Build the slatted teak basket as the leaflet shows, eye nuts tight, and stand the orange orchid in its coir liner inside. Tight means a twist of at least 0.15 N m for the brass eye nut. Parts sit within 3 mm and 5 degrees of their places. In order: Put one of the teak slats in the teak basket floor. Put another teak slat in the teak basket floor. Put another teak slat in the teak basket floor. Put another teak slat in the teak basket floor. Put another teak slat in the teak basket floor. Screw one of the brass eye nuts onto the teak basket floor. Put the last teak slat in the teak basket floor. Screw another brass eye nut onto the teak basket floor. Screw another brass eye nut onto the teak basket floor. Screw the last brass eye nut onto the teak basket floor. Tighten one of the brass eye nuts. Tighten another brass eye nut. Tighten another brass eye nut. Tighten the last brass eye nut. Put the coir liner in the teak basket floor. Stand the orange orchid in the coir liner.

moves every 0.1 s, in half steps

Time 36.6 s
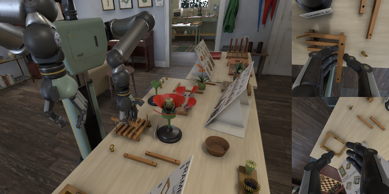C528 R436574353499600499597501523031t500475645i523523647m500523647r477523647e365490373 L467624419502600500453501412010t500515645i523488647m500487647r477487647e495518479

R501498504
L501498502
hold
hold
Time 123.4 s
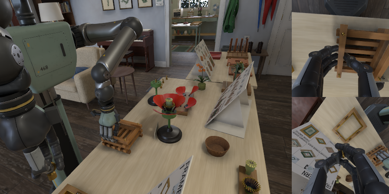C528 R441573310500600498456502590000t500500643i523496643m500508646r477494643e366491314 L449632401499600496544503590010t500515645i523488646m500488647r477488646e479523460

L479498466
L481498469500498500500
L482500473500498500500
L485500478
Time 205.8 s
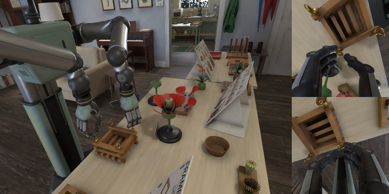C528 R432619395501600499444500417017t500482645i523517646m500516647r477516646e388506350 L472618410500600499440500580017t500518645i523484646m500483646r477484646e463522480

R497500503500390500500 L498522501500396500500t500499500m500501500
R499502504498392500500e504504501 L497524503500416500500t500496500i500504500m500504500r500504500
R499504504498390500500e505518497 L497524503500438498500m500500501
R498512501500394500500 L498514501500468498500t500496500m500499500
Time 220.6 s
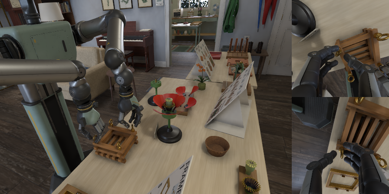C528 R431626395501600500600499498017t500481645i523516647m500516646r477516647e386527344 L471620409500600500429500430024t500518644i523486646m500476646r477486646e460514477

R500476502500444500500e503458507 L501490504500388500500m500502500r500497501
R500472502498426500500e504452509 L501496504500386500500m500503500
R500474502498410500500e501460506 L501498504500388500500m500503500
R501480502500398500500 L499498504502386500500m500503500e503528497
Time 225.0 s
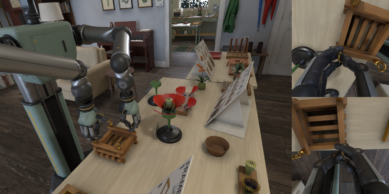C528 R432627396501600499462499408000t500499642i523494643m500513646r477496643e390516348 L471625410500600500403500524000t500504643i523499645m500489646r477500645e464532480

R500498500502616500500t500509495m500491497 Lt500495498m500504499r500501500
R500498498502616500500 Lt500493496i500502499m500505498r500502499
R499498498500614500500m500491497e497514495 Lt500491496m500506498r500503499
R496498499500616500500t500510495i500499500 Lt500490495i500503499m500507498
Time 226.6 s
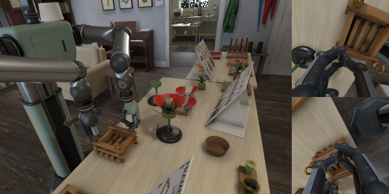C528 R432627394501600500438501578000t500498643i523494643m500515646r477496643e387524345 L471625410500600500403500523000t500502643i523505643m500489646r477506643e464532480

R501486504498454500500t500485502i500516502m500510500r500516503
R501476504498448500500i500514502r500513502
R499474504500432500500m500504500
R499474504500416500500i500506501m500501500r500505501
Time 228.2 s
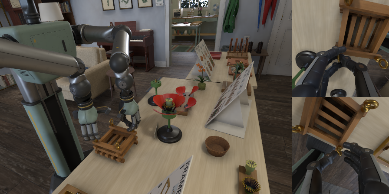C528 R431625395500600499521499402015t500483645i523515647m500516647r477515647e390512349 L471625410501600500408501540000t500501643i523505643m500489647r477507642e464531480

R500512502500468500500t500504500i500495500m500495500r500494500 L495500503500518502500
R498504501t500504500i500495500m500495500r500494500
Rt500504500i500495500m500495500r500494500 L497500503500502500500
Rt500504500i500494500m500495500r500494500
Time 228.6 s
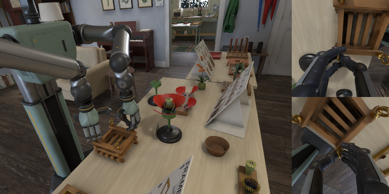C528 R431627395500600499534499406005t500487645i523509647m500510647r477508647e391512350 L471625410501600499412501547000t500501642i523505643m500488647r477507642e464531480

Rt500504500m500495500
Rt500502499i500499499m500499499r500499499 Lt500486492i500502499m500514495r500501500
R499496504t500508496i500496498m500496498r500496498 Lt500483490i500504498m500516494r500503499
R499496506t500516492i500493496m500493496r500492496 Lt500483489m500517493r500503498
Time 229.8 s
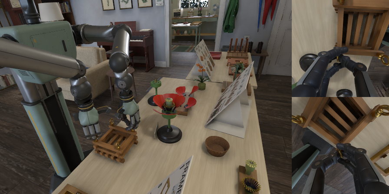C528 R431626396500600499531499405000t500494643i523499644m500508646r477498644e391512350 L471625410501600499412501547000t500500642i523510641m500487647r477510640e464531480

R500496502500542500500t500507497i500500501m500492498r500500501
R501498502500558500500t500509495i500500501m500491496r500501500
R502498500500574500500t500508496i500501500m500491497 L495500503
R504498501500586500500t500508496 L495498503
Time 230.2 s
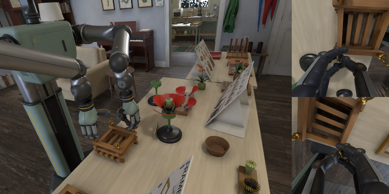C528 R431626396500600499490499400000t500494643i523498644m500508647r477497643e390514349 L471625410501600499412501547000t500500642i523510641m500487647r477510640e464531480

R504496501500592500500t500510495i500499499m500490496r500499500
R504496501500590500500t500512493i500498499m500488495r500498499e500512498 L495496503
R504498501500590500500t500514492i500496499m500487495r500496499 Lt500485490m500520492
R504496501500588498500t500516491i500496498m500485494r500496498
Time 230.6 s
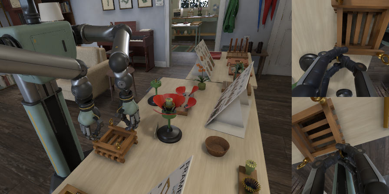C528 R432626396500600499430499428000t500495643i523497643m500509647r477496643e390517348 L471625410501600499412501547000t500500642i523510641m500487647r477510640e464530480

R504496501500578498500t500518490i500496498m500483493r500495498
R502498500500560500500t500518489i500496498m500482492e502506500 L495496503501502502500
R502498500500534500500t500518489m500481492 L497496503500512502500
Rm500480491r500498499 L499496504500526502500e495490495
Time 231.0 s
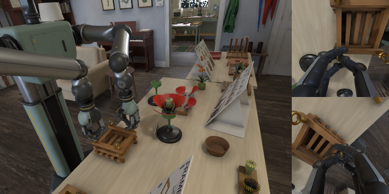C528 R432626395500600499406499465000t500497643i523492641m500510648r477491641e389518347 L471625410500600499414501550000t500500642i523510641m500487647r477510640e464530480

L499496504500548500500
L499496504500572500500
L499498506500592502500e495476495
L501498504501606502500
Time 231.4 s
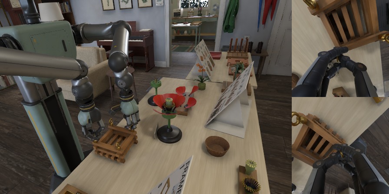C528 R432626395499600499406499466000t500497643i523491640m500510648r477490641e389518347 L471624411500600499448501585000t500500642i523510641m500487647r477510640e464526480

L503498505502614500500
L501498502500614500500e487470487
L501498502500612500500
L501498502502610500500
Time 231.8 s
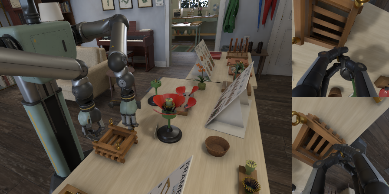C528 R432626395499600499406499466000t500497643i523491640m500510648r477490640e389519347 L472624411500600498530501596000t500500642i523510641m500488647r477510640e462519479

L501498502502594500500
Rt500516490m500479490 L500498502502572500500
L500500502502540500500
L498500501502516500500
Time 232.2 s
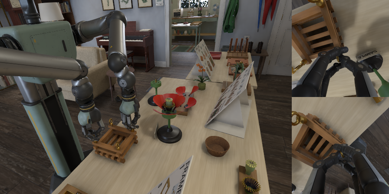C528 R432626395499600499406499466000t500497643i523491640m500510648r477490640e389519347 L473624411499600499574501567000t500500642i523510641m500488647r477510640e460515477

hold
hold
R501496502500512498500 L495500503500510498500
R501496502500526498500 L495500503500526498500e499508496
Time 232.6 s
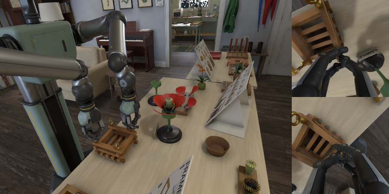C528 R432626395499600499405499469000t500497643i523491640m500510648r477490640e389519347 L473624411499600499577501564000t500500642i523510641m500488647r477510640e460515476

R501494502500546498500 L498500501500546500500
R502494500500566498500 L498500500500564500500e497510493
R502494500500584498500 L498498500500582498500e496516489
R500494498500596498500 L496500501502596499500e496512491
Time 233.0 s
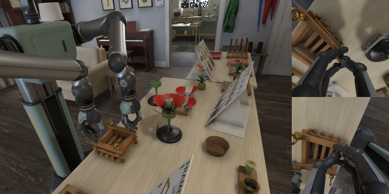C528 R432626395499600499401499513000t500497643i523491640m500510648r477490640e389521346 L473624410499600499597501524000t500500642i523510641m500487647r477510640e460516476

R500494498500602498500 L496498499500602498500e493504488
R500494498500606498500 L496500499500604498500e494506490
R500494498500606498500 L494500501500604498500e495510488
R500494498499602498500t500518489m500479492 L494500501500602498500e494504490
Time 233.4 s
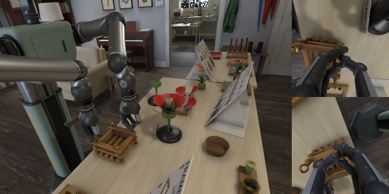C528 R432626395499600500430499571000t500497643i523491640m500512648r477490640e387524345 L473624409499600499591501459000t500501642i523510641m500487647r477510640e459517475

R500494498499588498500 L493500503500588498500e496504493
R502496500499568496500 L493500504500568498500
R502496500499540496500 L495500505502538500500
L493500503502516500500
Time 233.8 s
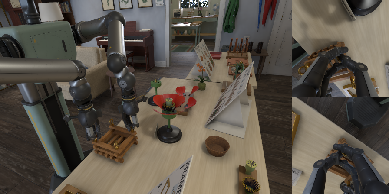C528 R431626394499600500480500598000t500499642i523491640m500515650r477490640e386526344 L473624409499600500554501416000t500502643i523510641m500485649r477510640e458516474

R504498499499506498500 Lt500482490m500523489
R506498501i500499500m500474489r500499500
hold
R505500503499498496500 L493500504500496500500
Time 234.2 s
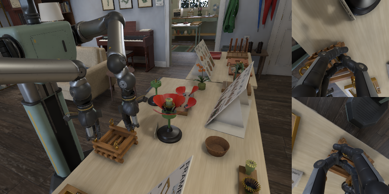C528 R431626394499600500481499598000t500499642i523491640m500515650r477490640e386526344 L473624409499600500553501415000t500503643i523510641m500485649r477510640e458516474

R505502503499478496500 L493502504500474500500
R507504504499456496500t500512493m500481493 L495504505500454500500t500486493m500518493
R505504503499450498500t500504498m500494498 L495504505500450500500t500496498m500506498
R503502503497456497500t500499500i500501500m500501500r500501500e509492506 L495502503500456498500t500501500m500499500
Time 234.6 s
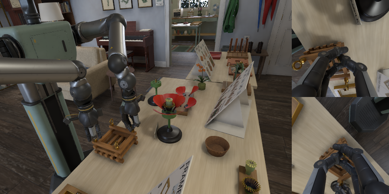C528 R432626394500600501456499590000t500500642i523491640m500513649r477490640e386525344 L473625409499600500574501432000t500501643i523510641m500485648r477510640e460519475

R499502504497474497500t500498500m500502501 L493500503500474500500t500502500i500499500m500498500r500499500
Rt500498500i500502500m500503501r500502500 L491498502500490500500t500502500i500498500r500498500
R497502505t500498500i500502500m500503501r500502500 L491498504m500497500
R497502505500500500500t500497500i500504501m500506501r500504501 Lt500502499i500496500m500496500r500496500
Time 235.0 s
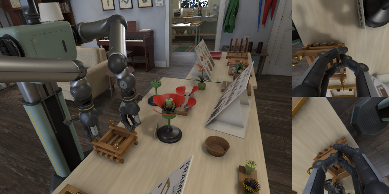C528 R432626394501600500446501584000t500497642i523492640m500514649r477491640e386524344 L473625410499600500581501441005t500506644i523509641m500484648r477509640e460520476

R497502505t500491501i500512503m500508500r500512503 Lt500506500i500488503m500495500r500488503
R497502505t500484502i500517504m500510498r500516504 Lt500512500i500484504m500494499r500480505
Rt500483502i500520505m500509497r500517504 L496498501t500516500i500483504m500494499r500479505
Rt500489502i500516504m500503498r500517504 Lt500515500i500483504m500497499r500483504
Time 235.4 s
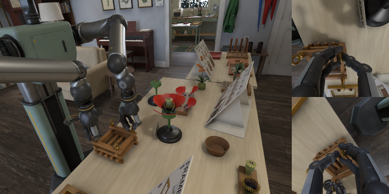C528 R432627395501600500446500584019t500486644i523507644m500522648r477505644e386525344 L472625409499600500581501441020t500515644i523495644m500478647r477493644e460520476

Ri500511502m500498499r500513502 Lt500508500m500500499
Ri500506501m500495500 Lt500501501i500492502m500502500r500494502
Rm500495500r500504501 L499496504t500497501m500503500r500497501
L499484504i500498500m500503499
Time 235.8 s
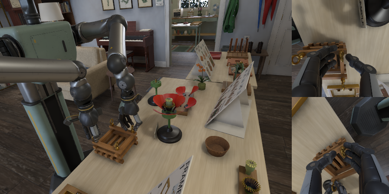C528 R432627395501600500446500584022t500481645i523517646m500520647r477517646e386525344 L472625410499600500581501441026t500522645i523483647m500478647r477483647e460519476

L499464504500496500500m500503500
L495438505500486500500i500499500m500503500
L488422507500470500500m500502500
L481436512500440500500
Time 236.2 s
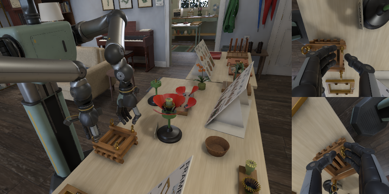C528 R432627395501600500446500584020t500480645i523517646m500518647r477518647e386525344 L471613410499600500587501451021t500520645i523482646m500481647r477482647e461513479

L471464518500412500500
R500498502 L467486519500400500500
L467492517500398500500e511512513
L467496519502398500500e506500510
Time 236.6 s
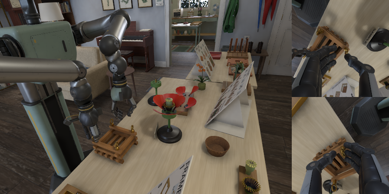C528 R432627395501600500446500584020t500480645i523517646m500518647r477518647e386524344 L464608413499600499598501519021t500520645i523482647m500482647r477482647e464514484

L467496519500398500500e503494507
R497488503 L467496519500396500500e504496509
R499472504 L467496519500396500500e502492509
R504450501500496500500e499458506 L464496520500394500500e501492506
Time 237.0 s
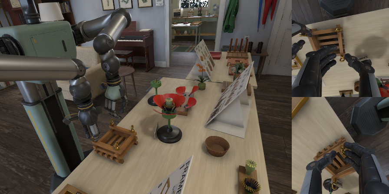C528 R432624395501600500446500584020t500480645i523517646m500519647r477518647e386523344 L457608417500600499557501582021t500520645i523482647m500482647r477482647e465513487

R511432496500488500500e496438509 L464498520500394502500e503494507
R537434484500464500500e505444515 L465496518500392502500e501492506
R569454467498434501500e519464523 L467496519500390500500e501496502
R590478458498416501500e536478531 L469502519500392500500e500492502
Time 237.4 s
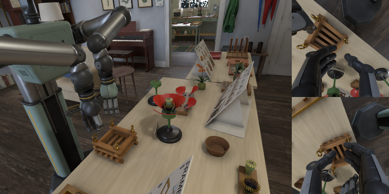C528 R440612391500600500426500567020t500480645i523517646m500518647r477518647e387512347 L450607420500600499481501598021t500520645i523482647m500482647r477482647e465511488

R599496454500408500500e545486537 L469508519500394500500e502502500
R583518462500422498500e542504531 L472522516500412500500
R555536474499446498500e536526521 L474542512500434502500e516574500
R528540488499472498500 L486544509500462500500e518586502
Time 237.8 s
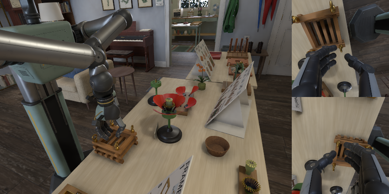C528 R457615382500600500402500518020t500480645i523517646m500518647r477518647e395512353 L444612423500600500425500566021t500520645i523482647m500482647r477482647e467517488

R509532496 L494534507500484500500
R500516502498498500500 L497518503
hold
hold
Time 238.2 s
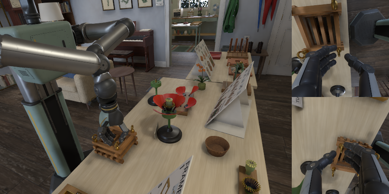C528 R459620381500600499401500513020t500480645i523517646m500518647r477518647e397515354 L444618424500600500421500561021t500520645i523482647m500482647r477482647e468524489

hold
hold
hold
R498510501500500498500
R496520501t500502500i500499500m500498500r500498500
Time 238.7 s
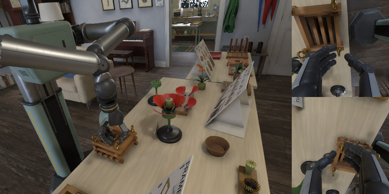C528 R459620381500600499401500513020t500480645i523517646m500518647r477518647e397515354 L444618424500600500421500561021t500520645i523482647m500482647r477482647e468524489

R496526499t500505500i500496500m500494500r500495500
R498526501r500494500
R499518504t500505500i500496500m500494500r500494500 L500498502
Rt500505500i500496500m500494500r500494500
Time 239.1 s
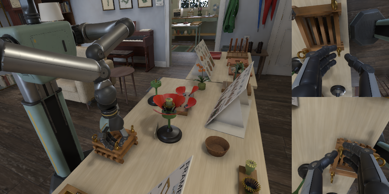C528 R458626381501600500401501513011t500485645i523514646m500513647r477512647e397519354 L444618424500600500421500561021t500520645i523482647m500482647r477482647e468524489

R498500501t500505500i500496500m500494500r500494500
R498498501500502500500t500505500i500496500m500494500r500494500
R500498502500512500500t500505500i500495500m500494500r500495500 L504500501
R502498500500526500500t500505499i500495500m500499499 L508502502e497488497
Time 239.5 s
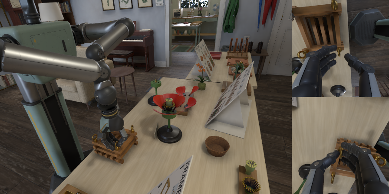C528 R458626381501600500401501517000t500490645i523510646m500508648r477506647e397519353 L444618424500600500421500561021t500520645i523482647m500482647r477482647e468524489

R502498500500546500500t500504500i500495500m500500499 L505512503e495486495
R502498499500566500500t500502499i500500499m500496498r500498499 L501520502t500498500i500502500m500502500r500502500e496496493
R499498498500588500500t500504498i500499499m500493498r500497498 L498526501t500495500i500505500m500505500r500506500
R498498500500600500500t500505497i500499499m500492498r500496498 L498524501500500500500t500495500
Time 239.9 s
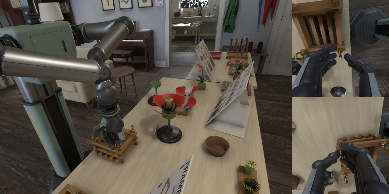C528 R459626381501600500420501560000t500492645i523506646m500509647r477504646e397522352 L445622424500600500421500561018t500518645i523484647m500483647r477484647e468523488

R496498499500606500500t500506498 L498516501t500495500i500505500m500505500r500506500
R496498499500608500500t500507497i500498499m500492497r500497499e497514495 L500506502t500495500i500505500m500505500r500506500
R496500501500608500500m500491497e503500503 Lt500495500i500505500m500505500r500506500
R494500501500608500500t500507496i500498499r500498499 L499500504500502500500t500495500i500505500m500505500r500506500
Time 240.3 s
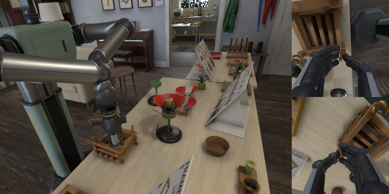C528 R458626380501600499486501599000t500494644i523505645m500509648r477500645e396525351 L445624424500600500421500561006t500513645i523489647m500489647r477491647e468525487

R494500501500608500500t500507496m500490496e505498505 L499498504500512500500t500495500i500505500m500505500r500505500
R494500501500608500500t500508496i500498499r500498499 L497498503500526500500t500495500i500505500m500505500
R495498503500608502500t500508496m500489496e507500506 L497498503500548500500t500498499i500501499m500501499r500502499
R495500503502608500500t500509496i500498500r500498500e503498503 L499498506500572500500t500496497i500501498m500502498r500502498
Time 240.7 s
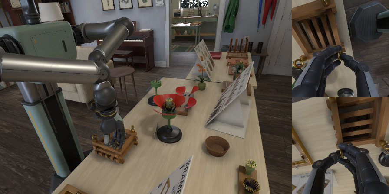C528 R457626381501600499562501579000t500495643i523503644m500509648r477499644e395525351 L445624424500600500434500576000t500509645i523494647m500491647r477496647e467523487

R495500503500608500500t500510495m500488495r500498499 L501500504500596500500t500496497i500500499r500502498
R497498505500606500500i500498499e503500503 L501498504500608500500t500493497i500503499m500506498r500504499
R497500505500608500500t500511494i500498499m500487495r500498499 L501498502500616502500t500493498m500508498e491468494
R497500505500606502500t500512494i500498499m500486495e507494506 L503498503500616502500i500504500r500504500
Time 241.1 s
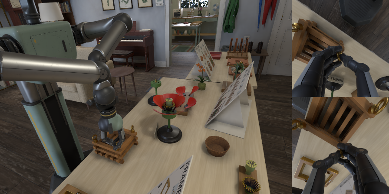C528 R457626381501600499598499520000t500496643i523502644m500509648r477497643e395525351 L445624424500600500495500600000t500507643i523495645m500491647r477498645e466517486

R499500504502608500500t500513493i500498499m500486494r500498499 L504498501500618500500t500494498i500503500m500509497r500503499
R499500504502604500500m500485494e504514501 L502500500500618500500t500494497i500502499e485470486
R499500504500590500500t500513493i500498500r500498500 L502500500500616500500t500493497i500502499m500511496r500502499
R500500502500566500500t500510495i500499500m500488496r500499500e500524498 L502500500500616500500t500491496i500502499m500510497r500502499
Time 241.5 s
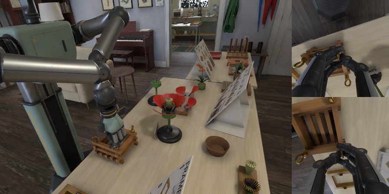C528 R457626382501600499580499440000t500497643i523499643m500509648r477495643e396527351 L446624424500600500581500559000t500505644i523499644m500491647r477502645e463510483

R500500500500522500500t500503498i500501500m500496499r500501500 L500500500500618500500t500490495m500510496r500502499e477468482
R500500500500482502500t500499500m500501500e507490506 L500500500500620500500i500502499r500502499
R498500500500460502500i500502500r500502500 L500500500500618500500t500490494i500502499m500511496r500502499
R498500500500456500500t500498500i500504501m500502500r500505501 L498500500500618500500t500489494r500502499
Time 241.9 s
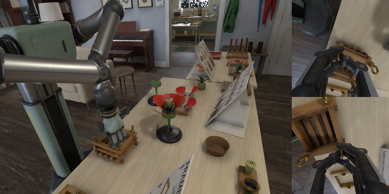C528 R457626382500600499579499439000t500495644i523500643m500509648r477495643e396526351 L446624423499600500599501486000t500504643i523501644m500491647r477503644e458503479

R500498502500458500500t500495500i500508502m500502499r500511502 L498500500498616500500i500502499m500512495r500502499e485486486
R500494502500456500500t500492501i500510503m500504499r500513503 L496500499498618500500t500488493e492492492
R499486504500454500500t500487501i500513503m500507499r500515503 L498500501498616500500t500487493i500502499m500513495r500502499e497500495
R497478503500448500500t500490501i500510502m500506499r500512502 L496500501500618500500e500506498
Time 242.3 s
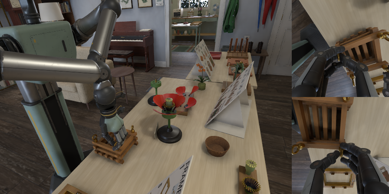C528 R457626381500600499594500467005t500490644i523508645m500512647r477506645e396524351 L446624422499600500554500416000t500504643i523502643m500491647r477505643e455501478

R500472502498432500500m500503499 L496500501500618500500e502506499
R498472501498414500500t500497500r500505501 L495500503498618500500e500502498
R501478502500398500500t500499500 L495500503498618500500e502504500
R501488502500390500500 L495500503498618500500e504508501
